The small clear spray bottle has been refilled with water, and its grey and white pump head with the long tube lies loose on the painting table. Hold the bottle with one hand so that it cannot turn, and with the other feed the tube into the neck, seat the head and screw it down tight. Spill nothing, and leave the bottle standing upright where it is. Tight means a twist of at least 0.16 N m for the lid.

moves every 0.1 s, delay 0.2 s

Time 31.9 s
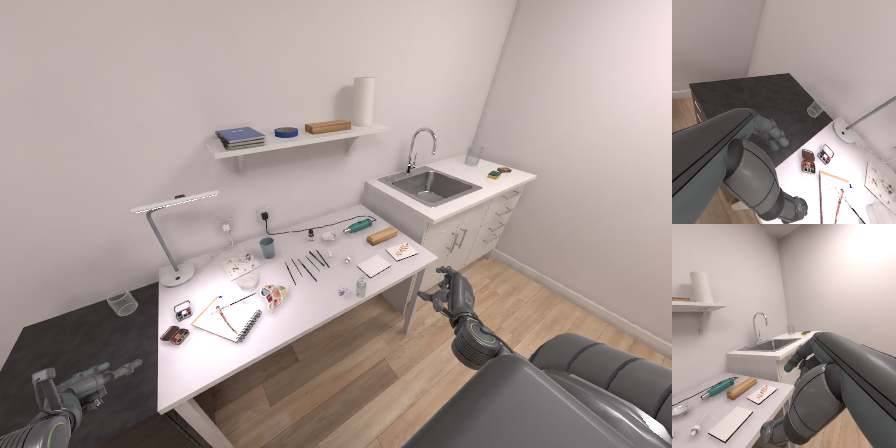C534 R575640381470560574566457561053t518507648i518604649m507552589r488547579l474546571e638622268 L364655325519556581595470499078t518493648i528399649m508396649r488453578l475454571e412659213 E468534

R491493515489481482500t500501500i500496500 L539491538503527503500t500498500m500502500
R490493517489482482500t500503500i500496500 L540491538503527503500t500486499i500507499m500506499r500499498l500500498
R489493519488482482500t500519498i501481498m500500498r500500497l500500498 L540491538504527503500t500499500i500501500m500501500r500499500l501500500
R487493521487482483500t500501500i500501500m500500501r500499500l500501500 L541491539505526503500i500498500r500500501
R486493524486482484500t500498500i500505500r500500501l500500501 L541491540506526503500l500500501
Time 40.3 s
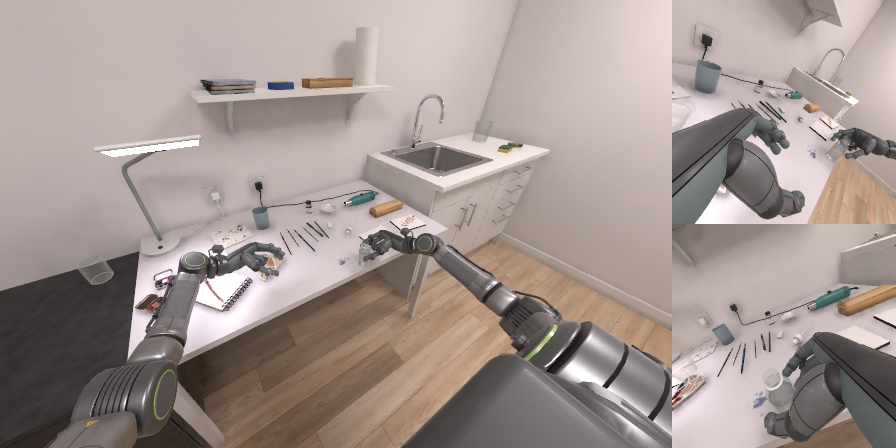C534 R530652429418557494493500600039t518517648i518594649m507552589r488548578l475547571e613624329 L450641401588547499499500400066t518486648i528402649m508402649r488452579l474454571e416613292 E468534

Rt500505500i500495500
Rt500505500
Rt500505500i500495500
Rt500504500i500495500
Rt500504500i500495500
Rt500504500i500495500
Rt500504500i500495500
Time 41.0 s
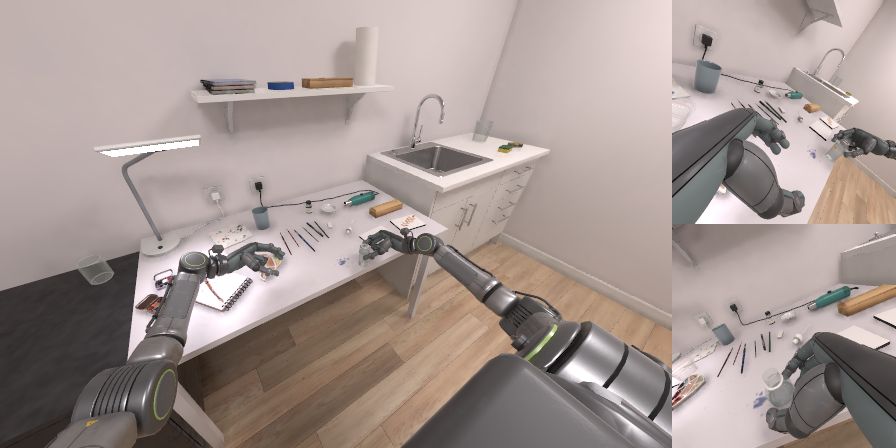C534 R530652429418557494493500600028t518524648i518587649m507552589r488548578l475547571e613624329 L450641401588547499499500400066t518486648i528402649m508402649r488452579l474454571e416613292 E468534

Rt500505500i500495500
Rt500502499i500497499
Rt500508498i500492498m500500497r500500498l500500498
Rt501515497i501486497m500500496r500500496l500500497
Rt501517496i502485496
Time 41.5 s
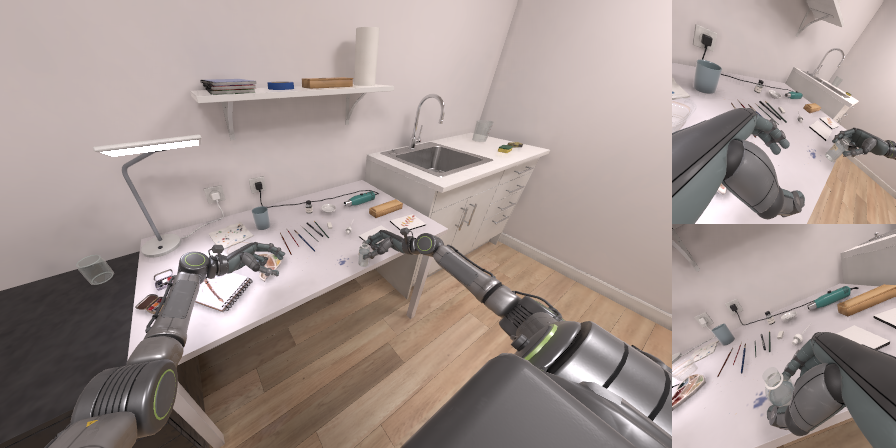C534 R530652429418557494493500600024t518526648i518583650m507552589r488548578l475547571e613624329 L450641401588547499499500400066t518486648i528402649m508402649r488452579l474454571e416613292 E468534

R500496498i502484496m500500496r500500496l501501497
R499494498t501517496m500500496r500500497l501501497
R496491497m500500496r500500497l501501497
R492488495500500500500m500500496r500501497l500501497
R485487492
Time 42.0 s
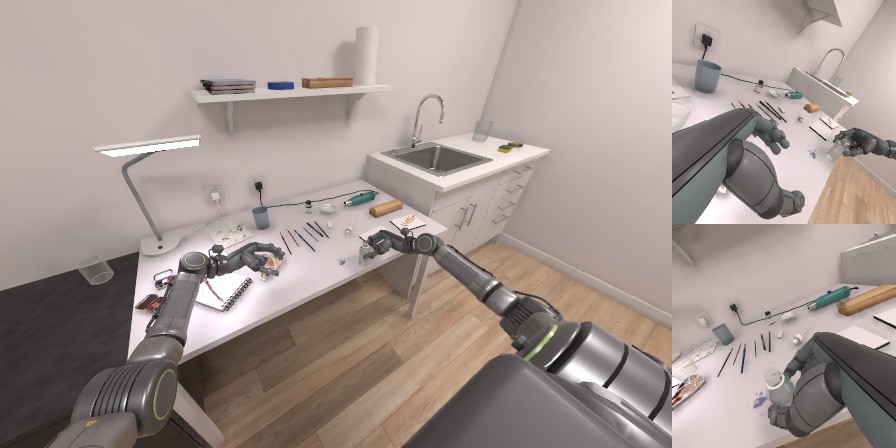C534 R530652429418557494493500600022t518527648i518582649m507552582r488548573l475548566e614624329 L450641401588547499499500400066t518486648i528402649m508402649r488452579l474454571e416613292 E468534

R478487488m500500497r500501497l500501497
R468490483m500500497r500501497
R460492478
R453495475m500501498r499502498l500501499
R449496473
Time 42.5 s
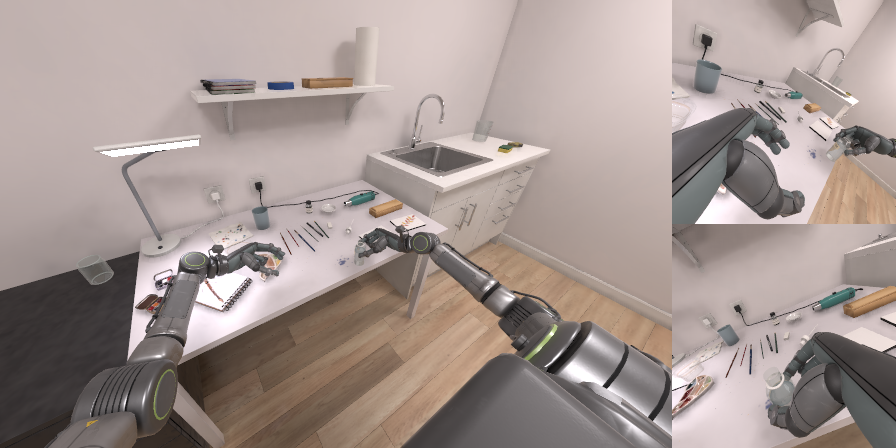C534 R522648426418558494493500600022t518527648i518582649m507552577r489549568l474549561e611626329 L450641401588547499499500400066t518486648i528402649m508402649r488452579l474454571e416613292 E468534

R447497472
R447498472
R447498472
R447498472
R447498472
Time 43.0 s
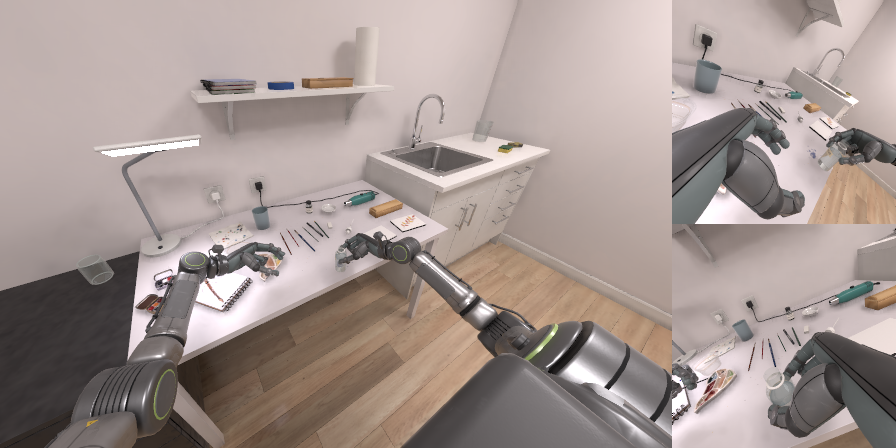C534 R504648417418557494493500600022t518527648i518582649m507553575r488550567l474550561e601636326 L450641401588547499499500400066t518486648i528402649m508402649r488452579l474454571e416613292 E468534

R448498473
R452499475
R458501477
R466504481
R474506486
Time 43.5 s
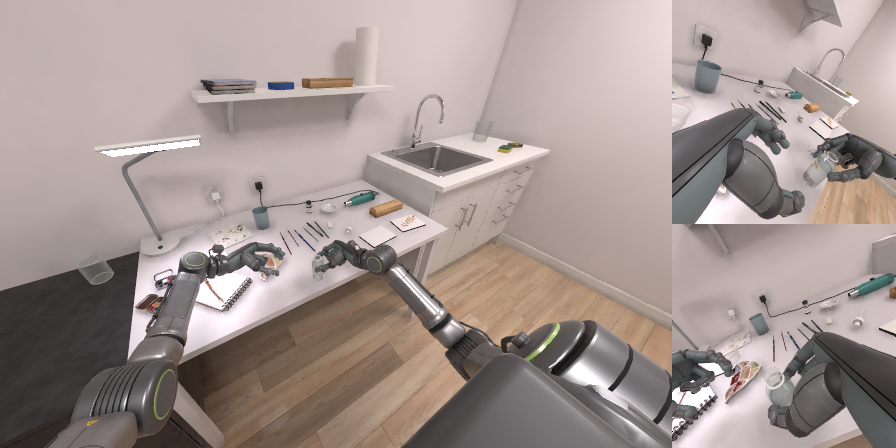C534 R481648406418557494493500600022t518527648i518582649m507553575r488550567l474550561e579649320 L450641401588547499499500400066t518486648i528402649m508402649r488452579l474454571e417613292 E468534

R484508491
R491509494
R496508497
R499505498
hold
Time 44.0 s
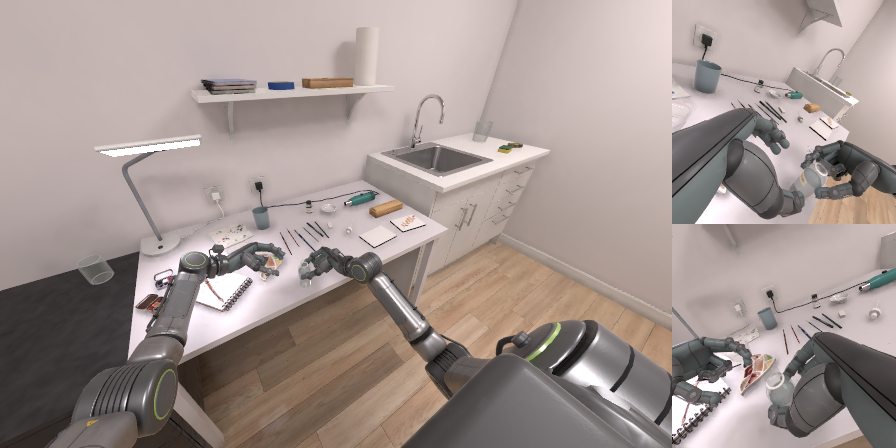C534 R473651401418557494493500600022t518527648i518582649m507553575r488550567l474550561e571653317 L450641401588547499499500400066t518486648i528402649m508402649r488452579l474454571e417613292 E468534

hold
hold
R500499499t501512498i502488498
R500499499500499500500t500504499i500496499
Rt500499500i500500499
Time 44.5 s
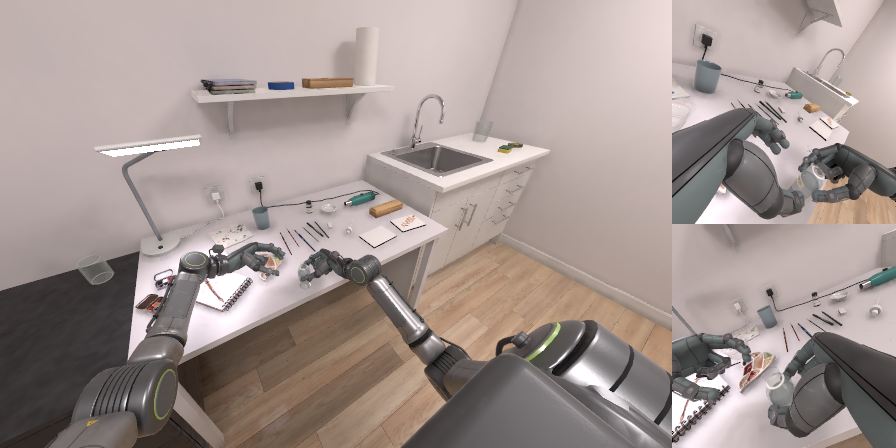C534 R473652401418557494493500600022t518527648i518582649m507553575r488550567l474550561e570653316 L450641401588547499499500400066t518486648i528402649m508402649r488452579l474454571e417613292 E468534

R500498499500498500500i500501500
hold
Rt500499500i500501500
R502497499500499500500t500497500i500502500
R505495499t500493500i500507500m500499504r500499502l500498502
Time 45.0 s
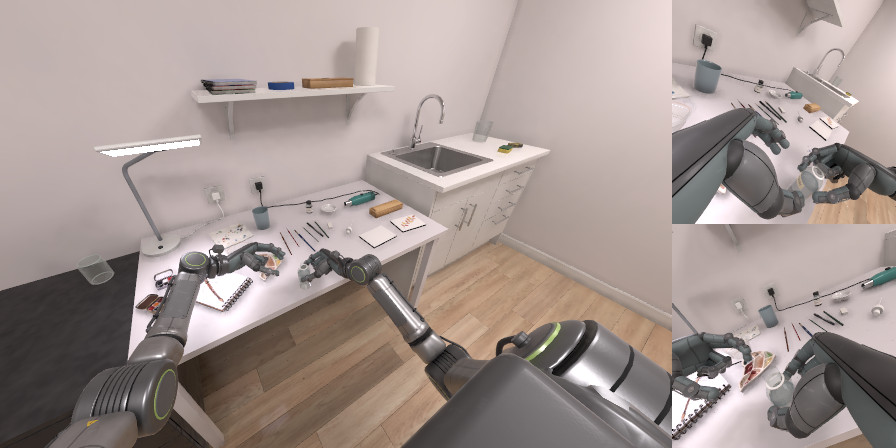C534 R473652401418557493491500600025t517525648i518585649m507553575r488550567l474550561e571653317 L450641401588547499499500400066t518486648i528402649m508402649r488452579l474454571e417613292 E468534

R511491500500500500500i500507500m500499508r500499504l500498503
R517487501500501500500m500498509r501497506l501498507
R522483505502501498500i500502500m500500507r500499507l501500504
R526481511504499496500m500500505l500500502
R529481521507496492500r500501504l500500502
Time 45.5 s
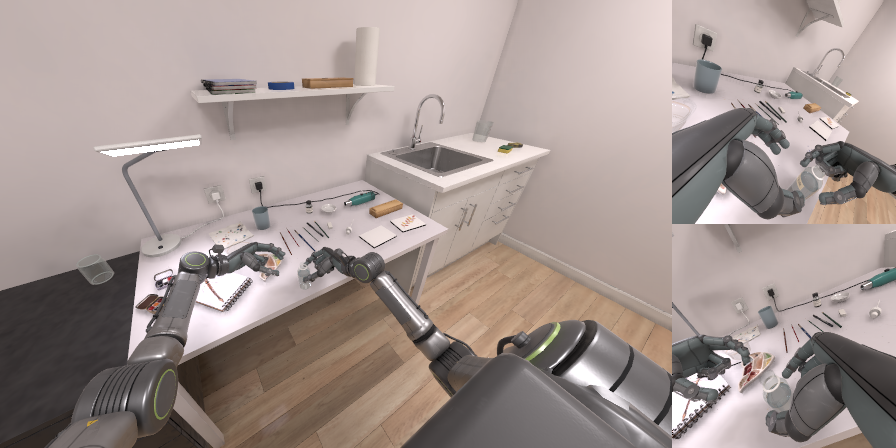C534 R477650402418557493491500600035t517519648i518592649m507551584r488548572l474548566e577651319 L450641401588547499499500400066t518486648i528402649m508402649r488452579l474454571e417613292 E468534

R530482531511493487500m500500502r500500503
R528485542515490482500
R525488548518487478500l500500502
R522492549520485476500t500501500r500500501
R519495548521485475500l501499501
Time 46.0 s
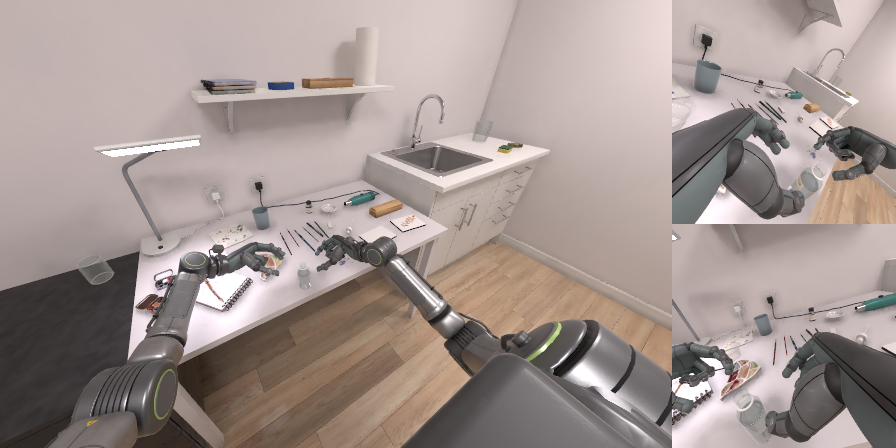C534 R488644413429570495483489598036t517518648i518592649m507552588r488548578l474548569e586639332 L450641401588547499499500400066t518486648i528402649m508402649r488452579l474454571e417613292 E468534

R516498545521485474500
R515500544521485474500l501499501
R514502542521484474500
R514502542522484474500
R513503541522484474500
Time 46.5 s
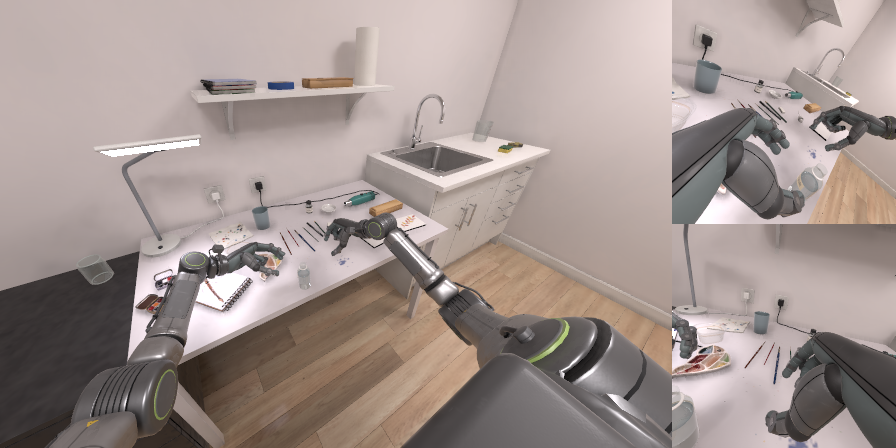C534 R496644430454589503459475588035t517519648i518592649m507552588r488548579l475547570e583631343 L450641401588547499499500400066t518486648i528402649m508402649r488452579l474454571e417613292 E468534

R513503541522485474500
R513503541522485474500
R514504541522485473500
R514504541522484473500
R514505541522484474500
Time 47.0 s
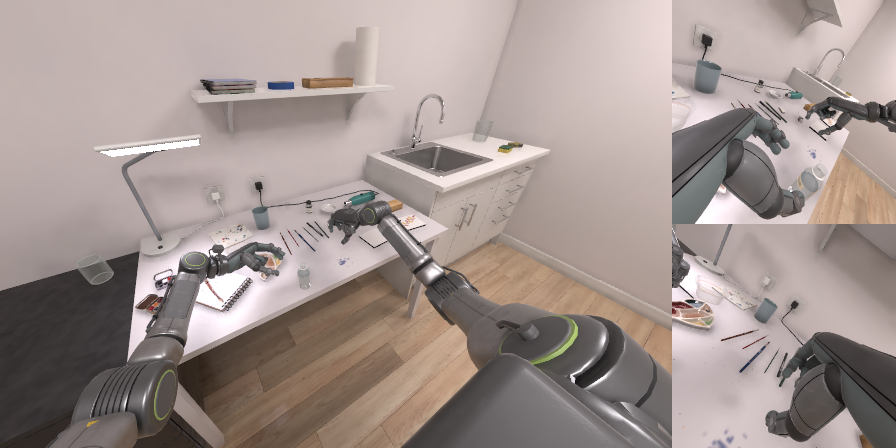C534 R504647450488596526429473565035t517519648i518592649m507552588r488548579l475546571e573624353 L450641401588547499499500400066t518486648i528402649m508402649r488452579l474454571e417613292 E468534

R514505540522484474500
R514506539522485474500
R513505536520486476500
R512504532518487479500
R509503525514490484500
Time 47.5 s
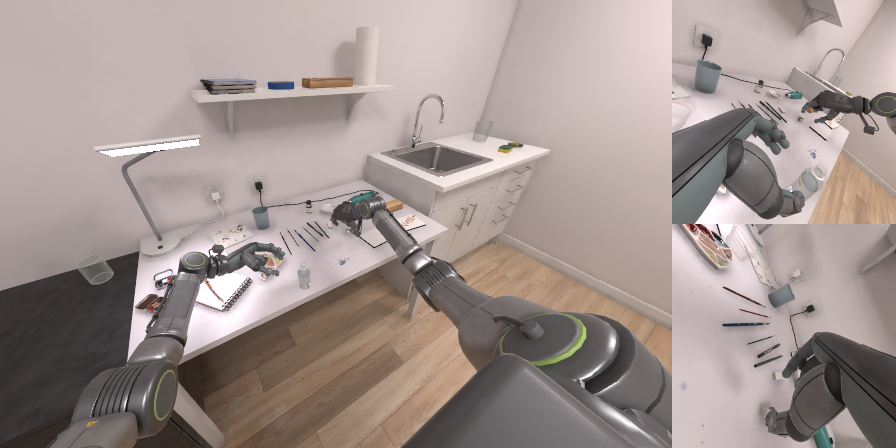C534 R510649467510586550411485543035t517519648i518592649m507552588r488548579l475546571e567620357 L450641401588547499499500400066t518486648i528402649m508402649r488452579l474454571e417613292 E468534

R507502517510493488500
R504500509506496493500
hold
hold
hold
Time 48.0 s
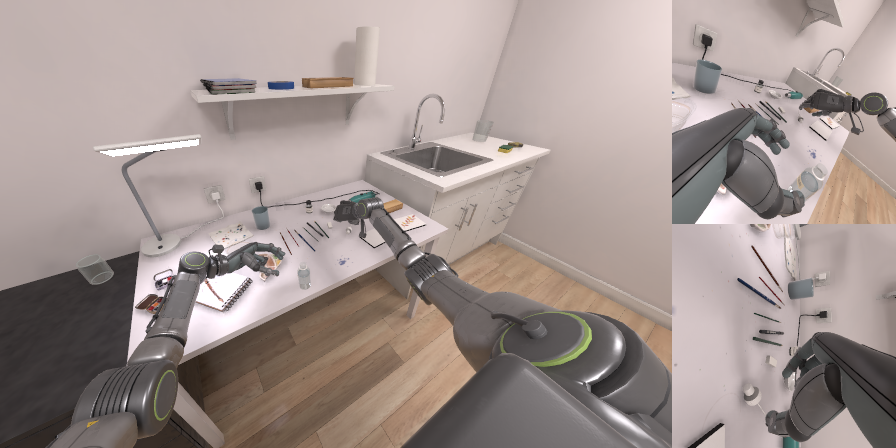C534 R515650478520572567404500529035t517519648i518592649m507552588r488548579l475546571e563617360 L450641401588547499499500400066t518486648i528402649m508402649r488452579l474454571e417613291 E468534

R500498499501500500500
hold
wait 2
R500502499t500503500i500497500 L504501498t500497500i500503500m500503500
R500506501t500505500i500495500 L509504498t500491499i500504500m500504499r500500499l501500499
R501513504 L518509499t500498500i500501500m500501500r501500500l501500500
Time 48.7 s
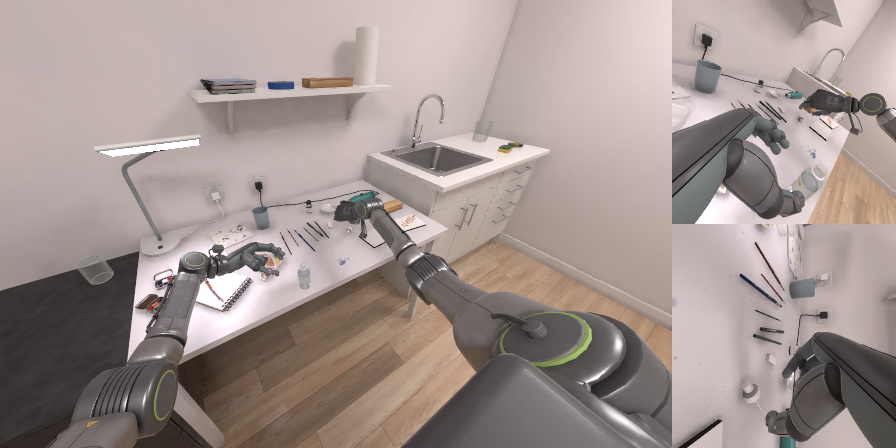C534 R515650478520571568404500529035t517519648i518592649m507552588r488548579l475546571e563617360 L450641401588547499499500400066t518486648i528402649m508402649r488452579l474454571e417613291 E468534

R502518507t501500500i500499500 L526514499t500495500i500503500m500503500r500500499l501500500
R502522507t501504500i501495500m500500499r500500499l500500499 L531518499t500502500i500501500m500500501r500500501
R502523506t500500501i500499500m500501500r500499500l501500500 L534519499t500502500i501500500
R502521504t500501500i500498500m500500501r499500500l501500500 L533518498i500499500m500499500
R501517502500501500500i500501500m500500501r500500501l500500501 L529515498
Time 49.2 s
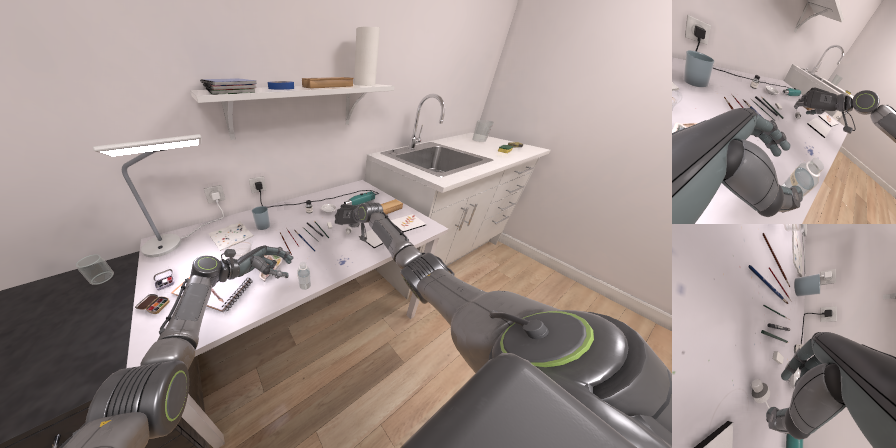C534 R516657481520571568404500528027t518524648i518586649m507552588r488548578l475546571e560617360 L458647401588547499499500400057t518481648i528406649m508406649r488452579l475454571e421614292 E468534

R501513500t500501500 L524512497
R499510498 L519508498
R499508498r500500499 L514505497
R499505498 L510503498
Ri499500500
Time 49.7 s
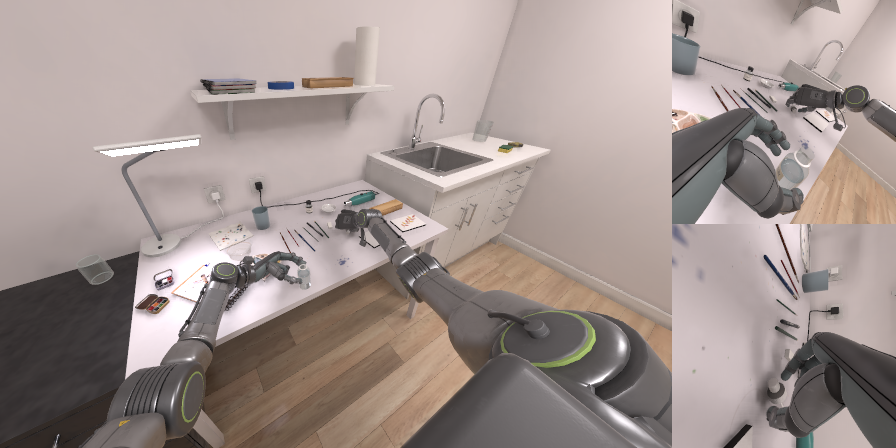C534 R516664482521571567404500529027t518525648i518587649m508552589r488548579l475546571e557616361 L469653401588547499499500400060t518483648i528406649m508405649r488452579l475454571e428615292 E468534

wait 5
R500497498
hold
hold
Rt499504500i500497500 Lt500496500i500503500m500504500
Rt499506500i500495500 Lt500495500i500505500m500505500
Rt500506500i500495500 Lt500495500i500505500m500505500
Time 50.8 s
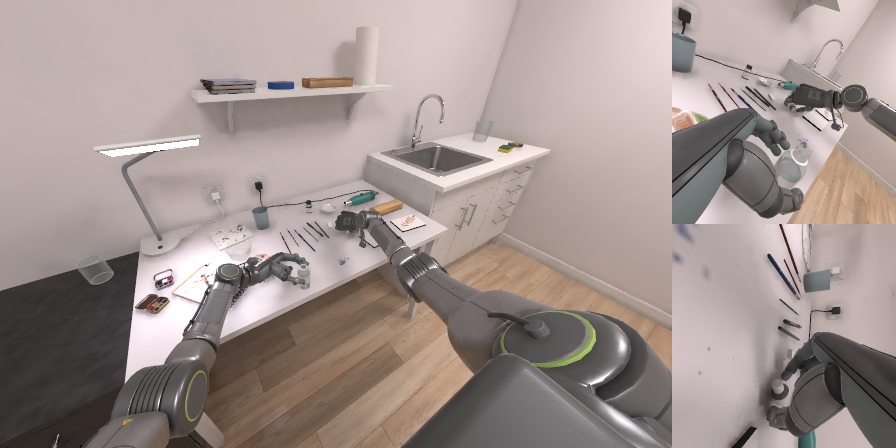C534 R516665482521571567404500529026t518525648i518587649m508552589r488548578l475546571e557617361 L471654401588547499499500400060t518483648i528406649m508406649r488452579l475454571e429615292 E468534

Rt500505500i500495500 Lt500496500i500505500m500505500
Rt500505500i500495500 Lt500496500i500505500m500505500
Rt500505500i500495500 Lt500496500i500505500m500505500
Rt500505500i500495500 Lt500496500i500505500m500505500
Rt500500499i500497500 Lt500496500i500505500m500505500
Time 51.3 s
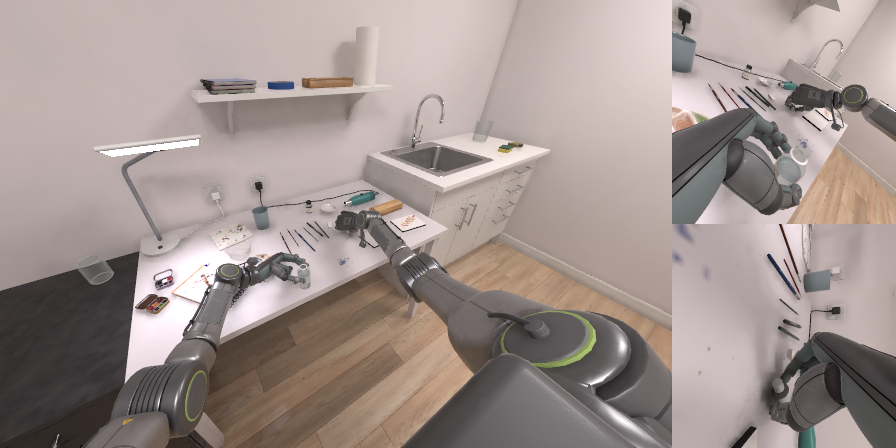C534 R516665482521571567404500529015t518533648i518580649m508552589r488548578l475546571e557617361 L471654401588547499499500400046t518477648i528413649m507413649r488452579l475454571e429615292 E468534

Rt501508498i501492498m500500499r500500499l500500499 Lt500501500i500505500m500501500
Rt501516495i502485495m500500496r500500497l501500497 Lt500496499i500501499m500502499r500500499
Rt502522493i503479493r500500496 Lt501486497i499504499m500505498r500500497l500499498
Rt502522493m500500496l501501497 Lt501478495i499507498m500509497r500500496l500500497
R499496497m500500496r500500496l501501497 Lt502477495i499510498m500510497l501500497
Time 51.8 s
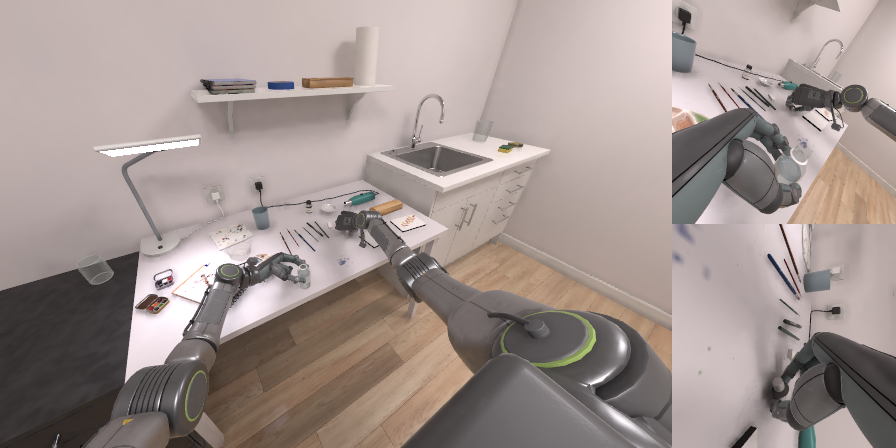C534 R516665482521571567404500529010t518536648i518576649m508552586r488548576l475546569e557617361 L471654401588547499499500400040t518476648i528418649m507418649r488452578l475454571e429615292 E468534

R499493497m500500496l501501497 L500499497i499511497m499511496r500500496l501499497
R499486496499500500500m500500496r500500497l500500497 Ll501499497
R498478494498500501500m500500496r500501497l500500497 L500501497t501479495r500500497l500500497
R495469489493500502500 Lm500511497r500499497l500500497
R490459481488500504500m500500497r500501497l500501497 L500502496
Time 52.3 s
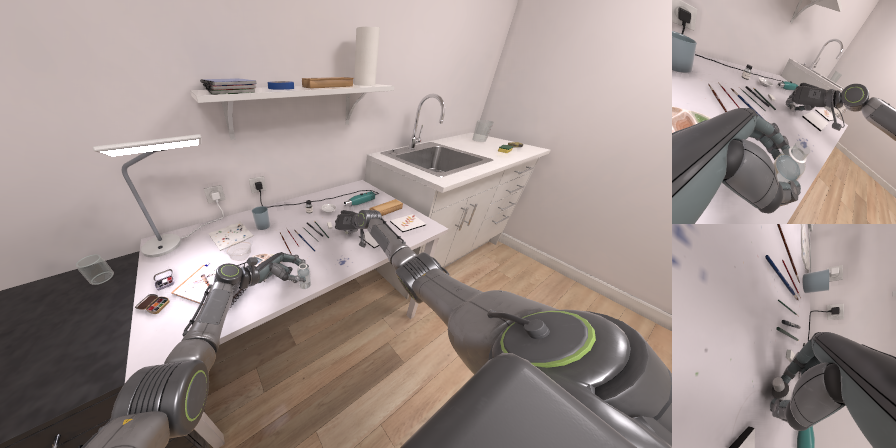C534 R516664482521571567404500529010t518536648i518576649m508552580r489548572l475548565e557617361 L471654401588547499499500400037t519473648i528419649m507418649r489452573l475452566e429615293 E468534

R485451472480500506500 Lr500499497l500499497
R480444463474500508500m500501498r499501498
R476441457468500510500m500501498r499502499l500501499 Lr499499497l500499498
R474440453465500510500
R473441451463500511500 L500501497
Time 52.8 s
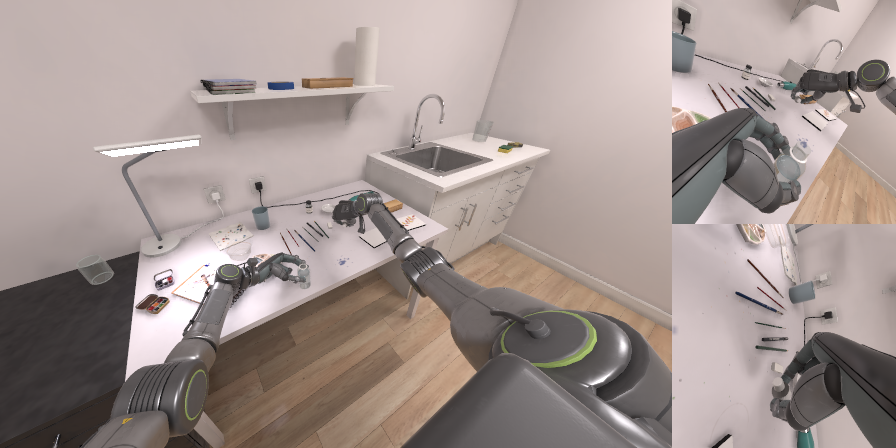C534 R510647472515585550404499529010t518536648i518576649m508553576r488549568l474549561e560610365 L470654402588547499499500400037t519473648i528419649m508418649r489451568l474452562e429615293 E468534

R472444449463500511500m500501500r500501499 Lr500498499l500499499
R471449447463501511500
R469457444462501511500
R468465441462500511500
R466473438462500511500
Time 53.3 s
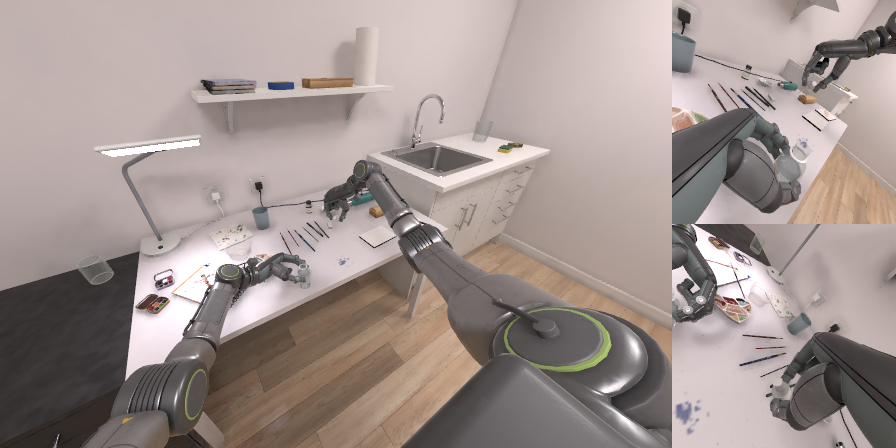C534 R500628453502600509405499530011t518536648i518576649m508554575r488551567l474549561e557599371 L471654402588547499499500400037t519473648i528419649m508418649r488449566l474450560e429615293 E468534

R465478436463500511500
R465481436464500511500
R466484437467500510500
R468488440470500509500
R471491446476500507500
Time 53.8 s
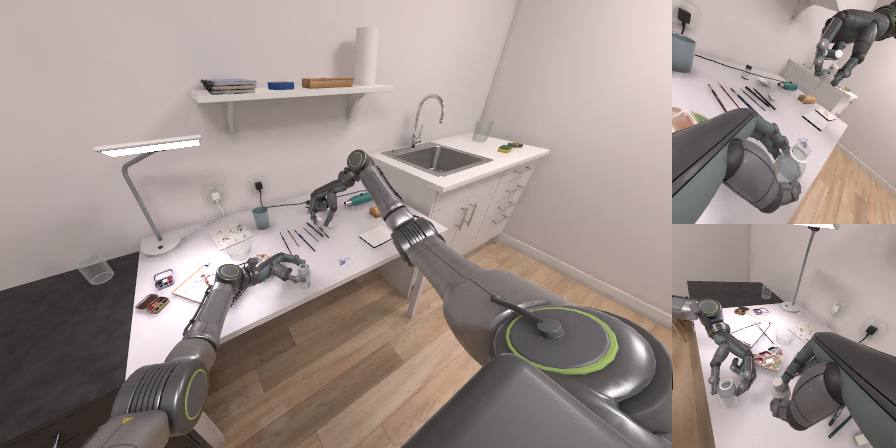C534 R486617428487591461405500531011t518536648i518576649m508554575r488551567l474549561e553597372 L471654402588547499499500400037t519473648i528419649m508418649r488449566l474450560e429615293 E468534

R476495454482500506500
R481497464488500504500
R486498473492500503500
R491499483
R495499490
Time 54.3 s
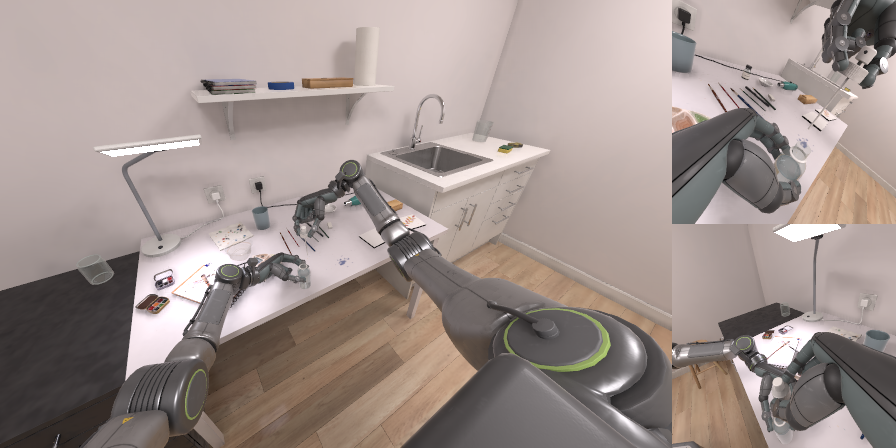C534 R475613407479574436405500532011t518536648i518576649m508554575r488551567l474549561e551606368 L471654402588547499499500400037t519473648i528419649m508418649r488449566l474450560e429615293 E468534

hold
R499499497499500500500
hold
R500499499
hold
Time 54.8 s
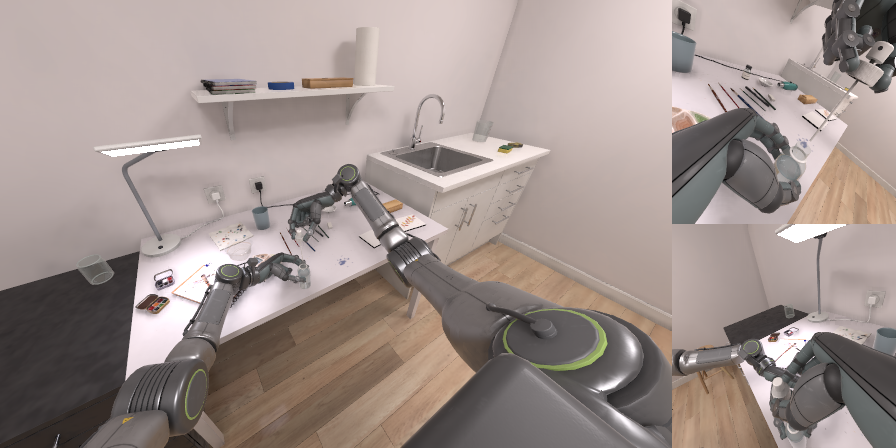C534 R472613402478571433405500532011t518536648i518576649m508554575r488551567l474549561e551608366 L471654402588547499499500400037t519473648i528419649m508418649r488449566l474450560e429615293 E468534

R500500500
R501502500
R501505501
R502508502499500500500 Lt499479495
R502512501
R501516500500500499500
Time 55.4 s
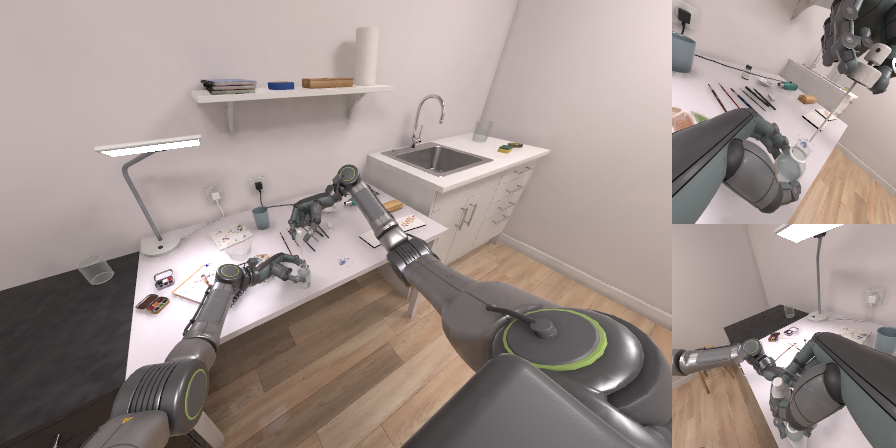C534 R473614403478571433405500531011t518536648i518576649m508554575r488551567l474549561e551608366 L471654402588547499499500400037t519473648i528419649m508418649r488449566l474450560e429615293 E468534

R500522499502501498500
R498526498504501496500
R498530497505500494500
R497532496506500493500
R497533496506500493500
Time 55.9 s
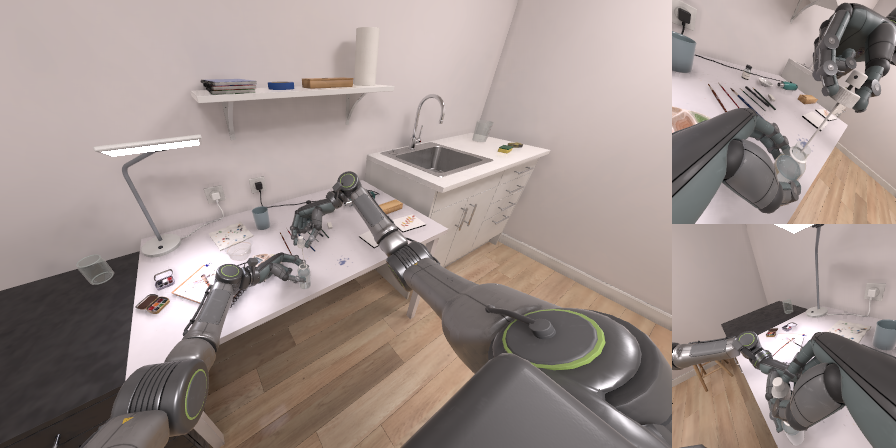C534 R473621403479571433405502532011t518536648i518576649m508554575r488551567l474549561e550611365 L471654402588547499499500400037t519473648i528419649m508418649r488449566l474450560e429615293 E468534

R496531496506500493500
R497525497505500494500 Lt501478495
R498518497504500495500
R499510498
hold
